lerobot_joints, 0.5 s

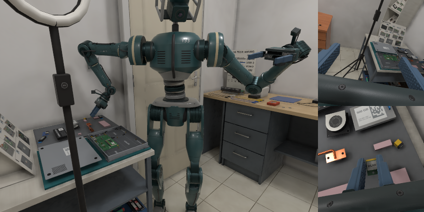R joints 4 98 -115 117 -49 -69 0, 34 -562 855, 44 -50 -74, -75 -67 1, 21. L joints -21 44 61 117 132 -86 139, 307 372 1216, 51 -85 -15, -84 -53 11, 110. Torso joints 483. Base. Camera 1094 90 1234, -95 -17 -27, -17 99 -2
{"right_j1.pos": 4.0, "right_j2.pos": 98.0, "right_j3.pos": -114.8, "right_j4.pos": 116.8, "right_j5.pos": -48.9, "right_j6.pos": -69.1, "right_j7.pos": 0.4, "right_grip.pos": 19, "left_j1.pos": -20.8, "left_j2.pos": 44.3, "left_j3.pos": 60.9, "left_j4.pos": 117.0, "left_j5.pos": 131.8, "left_j6.pos": -86.3, "left_j7.pos": 139.0, "left_grip.pos": 100, "t1.pos": 482.6, "forward.pos": 0.0, "left.pos": 0.0, "turn_left.pos": 0.0}

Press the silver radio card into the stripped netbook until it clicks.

{"right_j1.pos": 8.3, "right_j2.pos": 102.3, "right_j3.pos": -105.1, "right_j4.pos": 133.3, "right_j5.pos": -37.0, "right_j6.pos": -69.6, "right_j7.pos": -19.7, "right_grip.pos": 10, "left_j1.pos": -20.8, "left_j2.pos": 44.3, "left_j3.pos": 60.9, "left_j4.pos": 117.0, "left_j5.pos": 131.8, "left_j6.pos": -86.3, "left_j7.pos": 139.0, "left_grip.pos": 100, "t1.pos": 482.5, "forward.pos": 0.1, "left.pos": 0.3, "turn_left.pos": 0.0}
